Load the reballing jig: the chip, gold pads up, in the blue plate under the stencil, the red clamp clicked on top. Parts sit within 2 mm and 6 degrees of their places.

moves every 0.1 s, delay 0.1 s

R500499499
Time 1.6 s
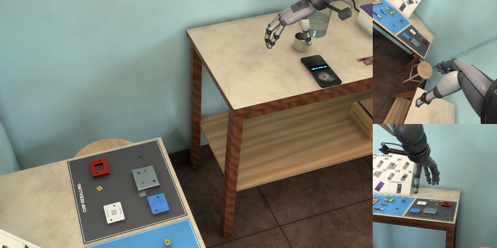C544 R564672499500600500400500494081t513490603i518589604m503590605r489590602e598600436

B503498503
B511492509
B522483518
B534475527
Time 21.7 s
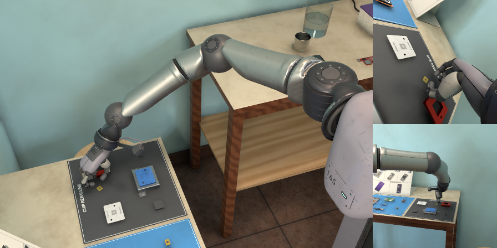C544 R440746447500600500422500437009t514524591i514555592m505537562r492534556e519664477

R503515495
R502513497
R502508498
hold
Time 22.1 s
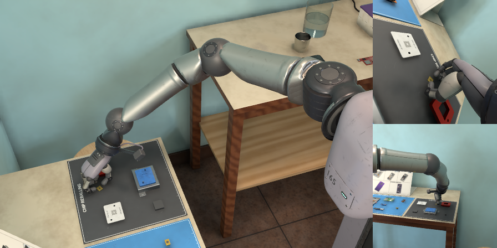C544 R441751446500600500423500436009t514524591i514555592m505537562r492534556e518667476

hold
Rt500504500i500496500
Rt500505500i501495500
hold
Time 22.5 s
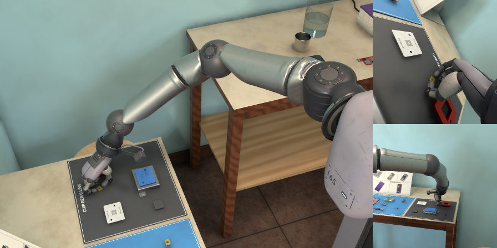C544 R441751446500600500423500437005t514527591i515552592m505537562r492534556e518667476

R501500500i501495500
Rt500499500i500497500
Rt500499499i500498499m500500499r500500499
Rt500501498i500498498m500500497r500500497
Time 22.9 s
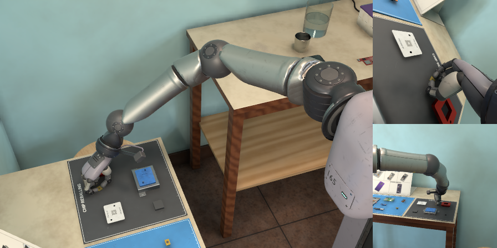C544 R441751446500600500423500436003t514527591i515550592m505536562r492534556e518667476

Rt501503498i501497499
Rm500500497
Rm500500497r500500498
R501500499t500503499i500497499r500500498
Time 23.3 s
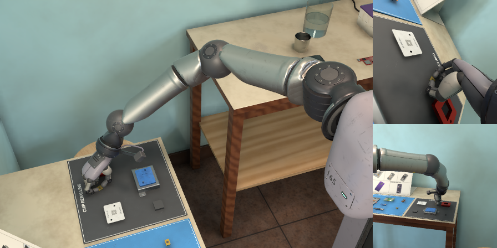C544 R441751446500600500423500437003t515527590i516550591m505537558r492534552e518667476

Rm500500498r500500498
R501497499r500501498
R501490500500502500500
R503480500500505500500
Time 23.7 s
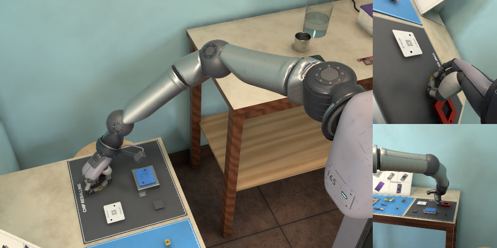C544 R441751446500600500423500437003t515527590i515549592m505537556r492535550e518666476

R516473503501510500500
R531473505501515500500
R543482508500517500500
R547491507499516500500e530478527
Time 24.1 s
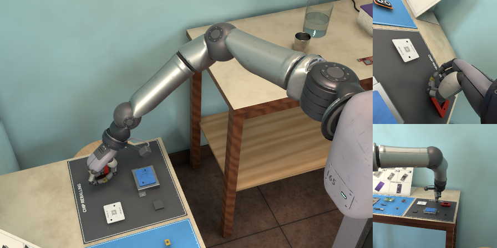C544 R448742448500600502414501449003t515527590i515549592m505537556r492535550e523654483

R548498507499515500500
R550501508499516500500
R549503509500517500500
R537507506500513501500
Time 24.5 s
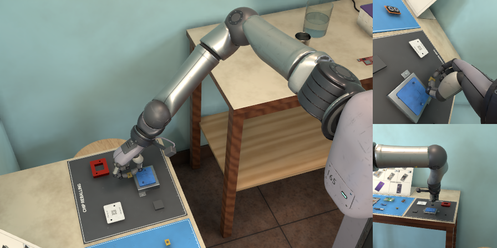C544 R465743451501600500406501465003t515527590i515549592m505537556r492535550e538657494

R522510503500509501500
R509510501
R503506500
hold
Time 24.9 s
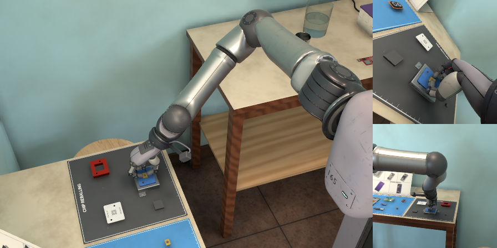C544 R471746452500600500404500473003t515527590i515549592m505537556r492535550e543659496

hold
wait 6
R500500500
hold
hold
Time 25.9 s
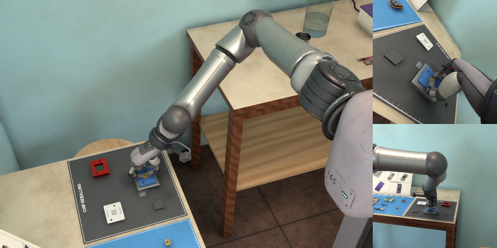C544 R471746452500600500404500473003t515527590i515549592m505537556r492535550e542659496

hold
R500499499500501500500
hold
hold
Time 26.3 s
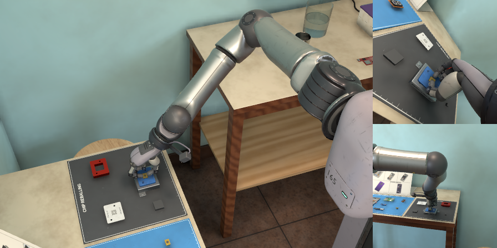C544 R471746452500600500404500473003t515527590i515549592m505537556r492535550e542659496

hold
hold
Rt500501500i500499500
Rt500499500i500501500
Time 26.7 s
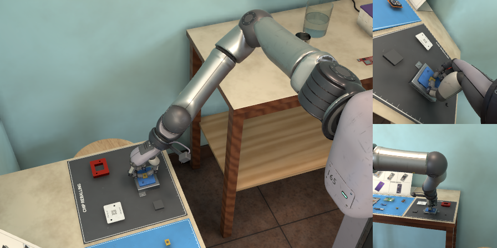C544 R471746452500600500404500474003t515527590i515549592m505537556r492535550e542659496

Rt500498500i500502500
Rt500496500i500504500
Rt500492500i499509500m500500503r500499502
Ri499508500m500500504r500499504
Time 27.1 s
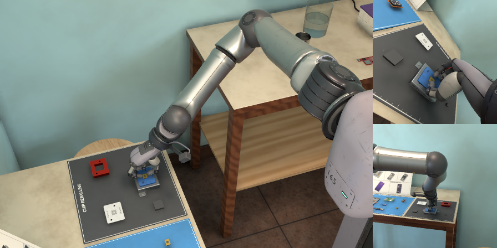C544 R471746452500600500404500474008t514524590i515552592m505537556r492535550e542659496

Rm500500504r500499504
Rt499499500m500500503r500500503
Rm500500502r500500502
hold
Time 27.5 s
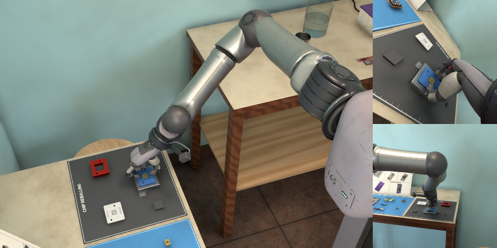C544 R471746452500600500404500474016t514519590i514559592m505536562r492534555e542659496

R501497499m500500501r500500501
R501495499
hold
hold
hold
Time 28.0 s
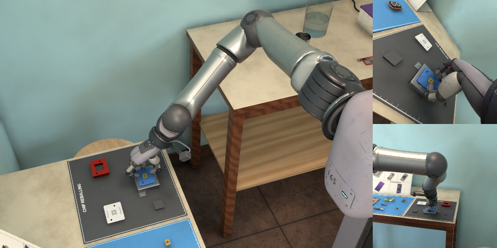C544 R471745452500600500404500473016t514519590i514559592m505536562r492534555e543659496

R500499499
hold
R500500499501499500500t501504500i500497500
R501502500501497500500t501506499i501494498m500500499r500500499
R501505501501495500500t500502500i500497500m500501500r500500501
R501505501500496500500t500506498i501494497m500500499r500500499
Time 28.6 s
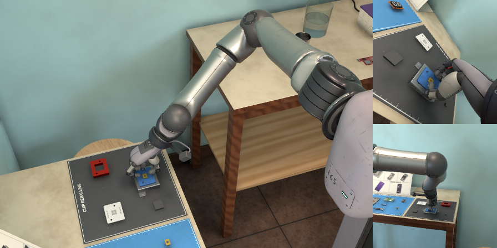C544 R471745452500600501404500471010t514523590i515555591m505537562r492534555e543659496

R501503500t501513495i502487494m500500498r500500498
Rt500499500i500498500m500500501r499500500
Rt500495502i499506503r500500501
hold
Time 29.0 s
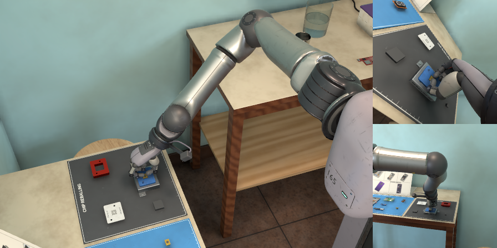C544 R471746453500600500405500469005t514526589i515551590m505537562r491534555e543659496

hold
hold
hold
Rt500504500i500496500
hold
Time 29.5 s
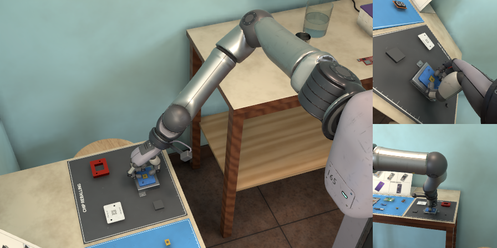C544 R471746453500600500405500469010t514524590i515555591m505537563r492534555e543659496

Rt500504500i500495500
Ri500495500
Rt500502500i500495500
Rt500498500i500495500
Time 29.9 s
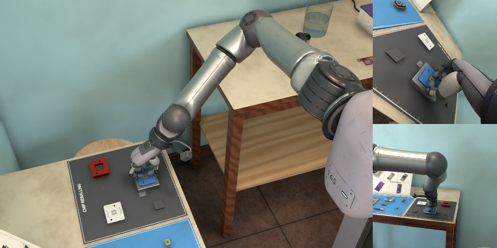C544 R471746453500600500405500469002t514528590i515549591m505537563r492534555e543659496

Rt500496500i501495500
Ri501496500
Rt500501500i500500499
Rt500505499i500499499m500500498r500500499
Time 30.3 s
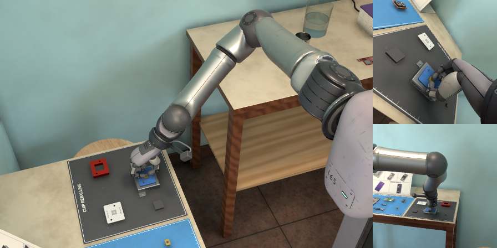C544 R471746453500600500405500469003t514525590i516544591m505537563r492534555e543659496

Ri500499499m500500497r500500497
hold
Rt500504501i500498501m500500501r500500501
R500500499t500504501
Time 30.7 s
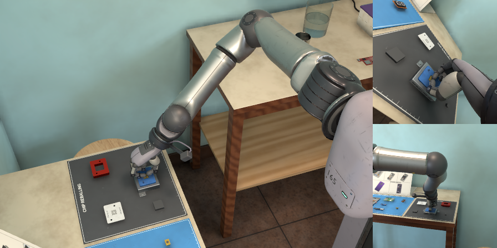C544 R471746453500600500405500469000t514530590i516543591m505537560r492534553e543659496

Rt500504501
R500501499t500504500
Rt500505500
Rt500502499i500498499
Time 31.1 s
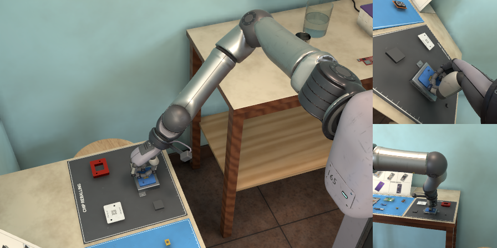C544 R471746452500600500405500469000t514534591i516543592m505537562r492534555e542659496

Rt501503498i501496498m500500498r500500498
Rm500500497
Rr500500497
Rm500500497
Rr500500498
Rm500500497r500501498
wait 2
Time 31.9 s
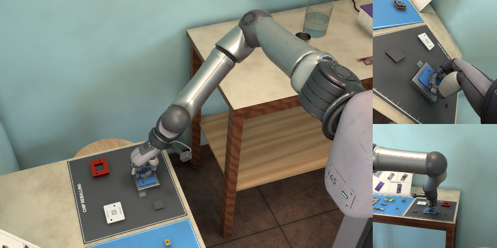C544 R471746452500600500405500469000t514534590i517542591m505537556r492535550e542659496

R500497499t500501499i500499499
R500495499t500495500i499507500m500500503r500499502
R500495499t500488501i499515501m500500505r500499504
R501497499500499500500t500486502i498516501m500500506r500499505
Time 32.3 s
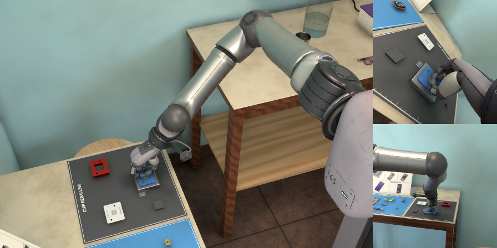C544 R471745453500600500405500469001t514529590i516548591m506537558r492534552e543659496

Ri498511500
Rt500495500
R500499499t500499499
hold
R499498498t499496499i499504500
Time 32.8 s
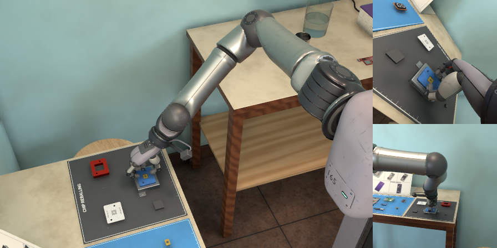C544 R471745452500600500405500468016t514519591i514559591m505537562r492534556e543659496

R494493491t497491500i499509500
R488489481
R478489467500501500500t499494500
R472493457t501498500
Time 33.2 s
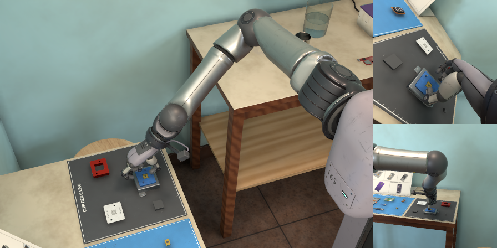C544 R468742448500600500405500468029t512511591i513568591m505537562r492534556e538657494

R467498451
R467500449
R471503454
R478505462
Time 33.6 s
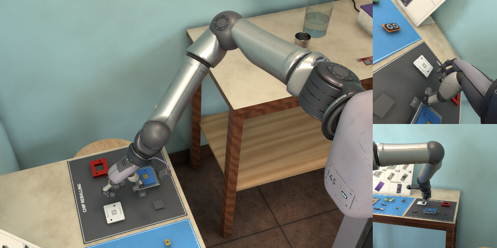C544 R456742431500600500405500469029t513510591i513568591m505537562r492534556e521652480

R487505477
R494502489
hold
hold
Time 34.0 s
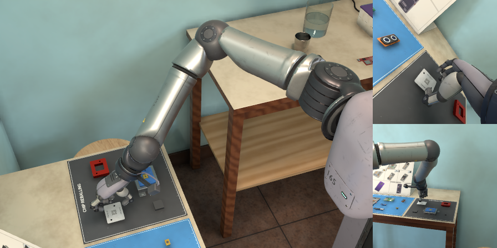C544 R453744425500600500405500469029t513510591i513568591m505537562r492534556e516653474

hold
R501506500
R501513499
R500517499
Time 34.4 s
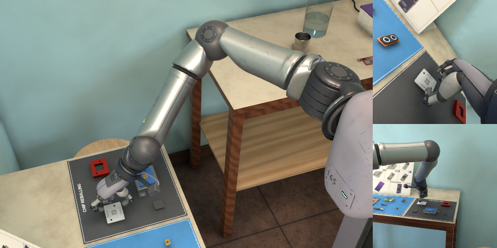C544 R453745425500600500405500469029t513510591i513568591m505537562r492534556e516654474

R500515499
R501510500
R501504500
hold
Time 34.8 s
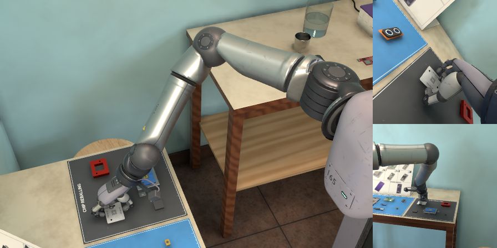C544 R453750425500600500405500469029t513510591i513568591m505537562r492534556e515656473

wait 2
Rt501506499i501495500
hold
Ri500495500
Rt499500500i500499500
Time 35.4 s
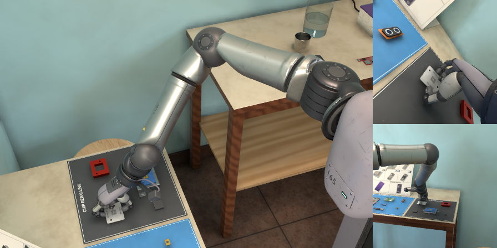C544 R453750425500600500405500469024t514514590i514565591m505537562r492534556e515656473

Rt500501500i500498500m500500498r500500498
Rm500500497
Rt500502500r500500497
Rm500500497
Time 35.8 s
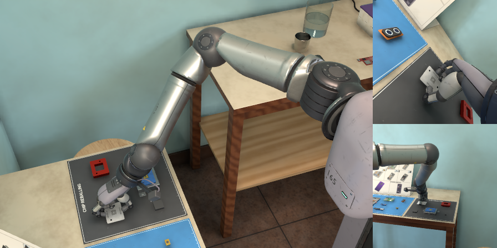C544 R453750425500600500405500469024t513514591i513565591m505537560r492534553e515656473

Rr500501498
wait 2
R501491500
R502482502
R509474512i500497499r500500499
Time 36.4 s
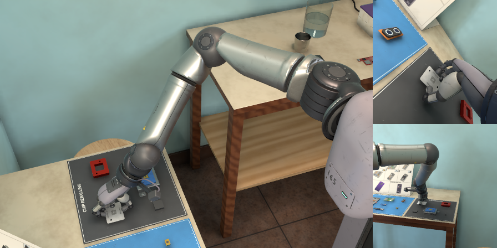C544 R453748426500600500405500469024t513514591i513565592m506537558r492535552e515655474

R519475525501499500500
R528483538
R533491545
R535497548
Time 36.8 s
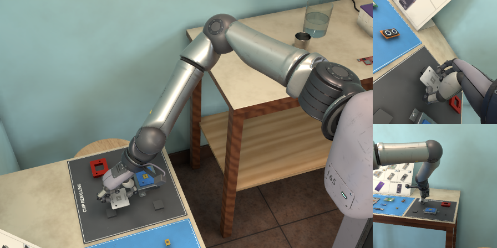C544 R459741435500600501405500468024t513514591i513564591m506537558r492535551e526652485

R533500545
R528504536
R520507525
R512506514
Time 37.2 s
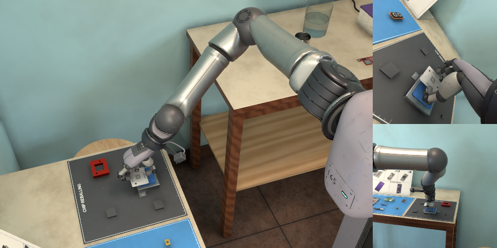C544 R469741450500600501405500468024t513514591i513564591m506537558r492535551e543659496

hold
hold
hold
hold
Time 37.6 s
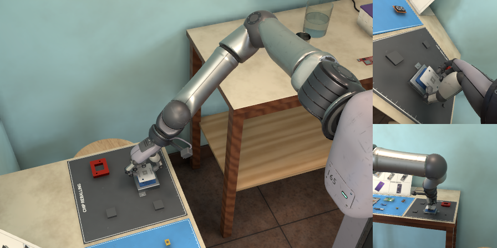C544 R471743452500600501405500468024t513514591i513564591m506537558r492535551e545660497

R500502499
R500504499499500499500
R500505499
R500504499
R501503499
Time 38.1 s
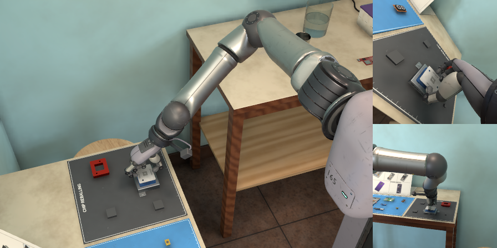C544 R471744452501600500405501468024t513514591i513564591m506537558r492535551e544659496

R501503499
hold
R500502499
R500502499
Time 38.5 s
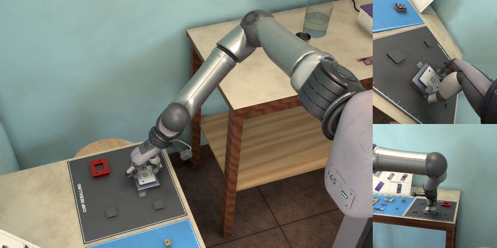C544 R471745452501600500405501468024t513514591i513564591m506537558r492535551e543659496

hold
hold
hold
hold
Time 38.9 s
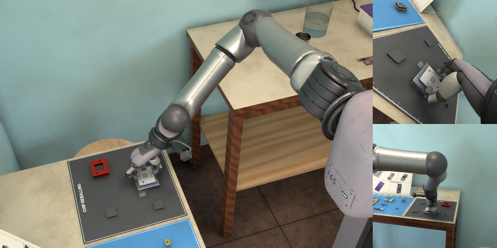C544 R471746452501600500405501468024t513514591i513564591m506537558r492535551e542659496

Rt500501500i500499500
Rt500499500i500501500
Rt499498500i500502500
Rt499497500i499504500
Rt500497500m500500501r500500501
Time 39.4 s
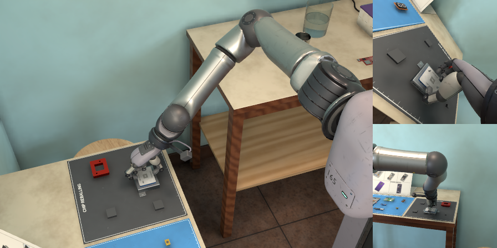C544 R471746452501600500405501468027t513512591i513566591m506537558r492535551e542659496

Rt500498500i500503500m500500503r500499503
Rr500499504
Ri500501500m500500503
R500496500r500500502
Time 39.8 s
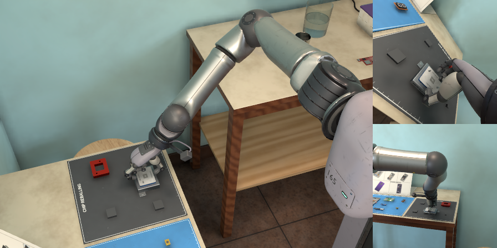C544 R471746452501600500405501468030t513510591i513569591m506537561r492534554e542659496

R500492500
R500487499m500500501
R501483499
R501485499
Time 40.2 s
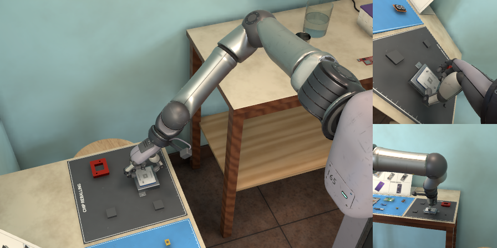C544 R471742452501600500405501468030t513510591i513569591m505537562r492534555e546660497

R501491499
hold
hold
hold
hold
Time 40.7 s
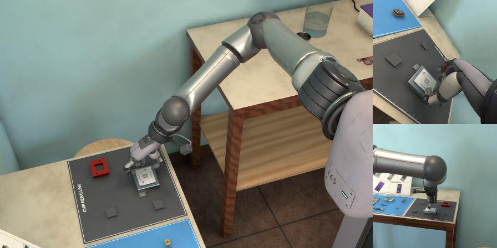C544 R471740452501600500405501468030t513510591i513569591m505537562r492534555e547661498

hold
R500500499
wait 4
Rt501498504i500503506m499500506
Rt502492511i502510512m499504522
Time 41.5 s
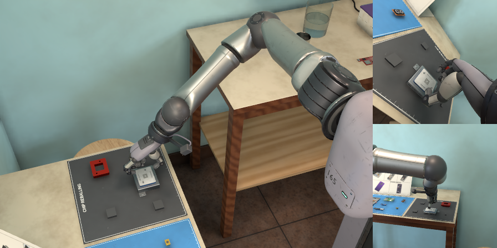C544 R471741452501600500405501468031t513510592i513570593m505536564r492534555e547661498

Rt502485512i505516512m499524538
Rt499483508i506514507m500544535
Rt500488502i505506502m501547520
Rt498494500i503503500m502529505
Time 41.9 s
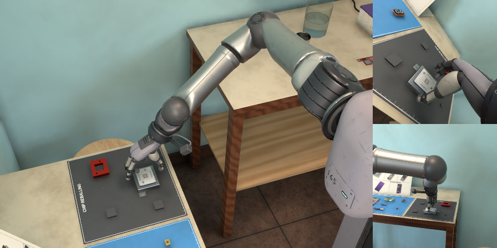C544 R471741452501600500405501468077t514492604i519588605m504575606r492534555e547661498

Rm501515500
hold
hold
R488496502t500505501i500494500m500494499
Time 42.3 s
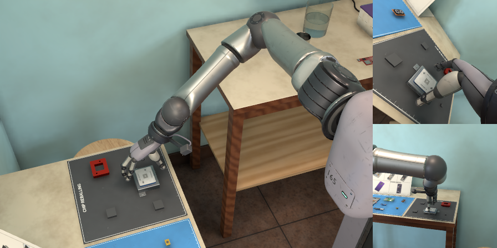C544 R471741452501600500405501468081t512490603i520587605m505589606r492534555e547661498

R476493506t500513501i500488500m500488499
R460493511t500515501i500488500m500489500
R450496514t500512500i500490500m500488500
R444498516t500504500m500495500
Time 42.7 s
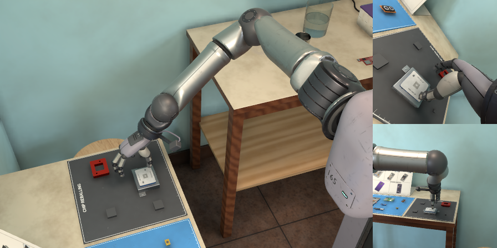C544 R460739455501600500405501468058t512505605i520574605m505576605r492534555e537655493

R443499515501500501500t500503500m500495500e453486467
R449501513t500505500m500499500e463501471
R459503510t501517498i500494499m500493499r500500499
R475503506t500506500i500497500m500497500r499500500
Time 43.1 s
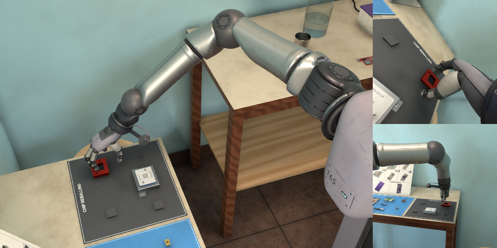C544 R442740460501600501405501468046t513512604i520570605m505571605r492534555e523653483

Rt500496500i500501500m500499500r500500501
R497500500500500501500r500500501
hold
Rm500501500
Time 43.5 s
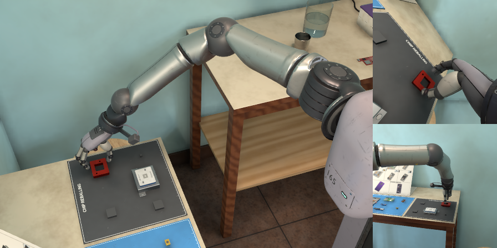C544 R439740461500600501405500468049t512508604i520570605m505570605r492534556e521655481

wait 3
R502498499
hold
R502498499
hold
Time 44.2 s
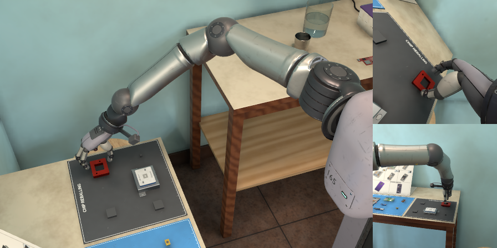C544 R439740461500600500405500468050t512508604i520570605m505570605r492534556e522655481

hold
R501506500
R501513500
R501517500
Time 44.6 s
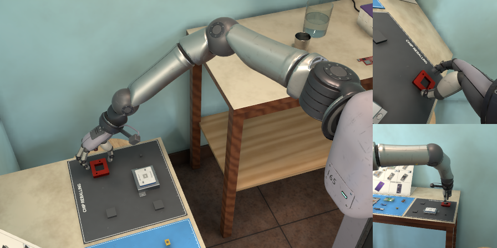C544 R439742461500600500405500468050t512508604i520570605m505570605r492534556e521656481

R500515500
R500509500
hold
hold
